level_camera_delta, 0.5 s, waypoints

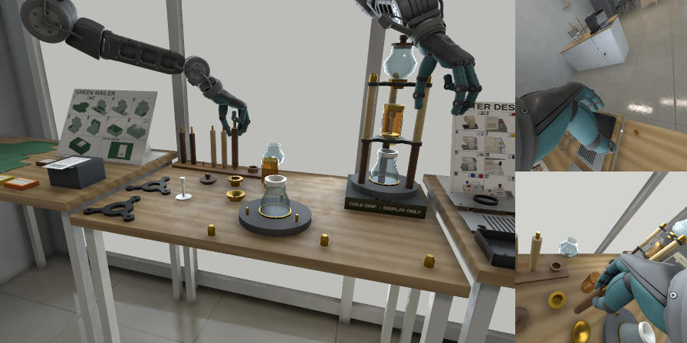R -72 199 1000, 6 100 3, 92 -6 39, 14, tips 16 32 124, 23 60 125, 6 61 125, -10 43 56. L 361 72 646, -1 100 0, -45 0 89, 69, tips 15 -5 125, 24 -89 126, 6 -89 125, -10 -40 66. Base. Camera 1146, 0 32 95, 100 -1 0

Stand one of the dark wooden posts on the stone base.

R607523404499538500486t502519494i498491497m499490496r500499501 L500500500500500500499t500500500i500500500m500499500r500500500 B500500500
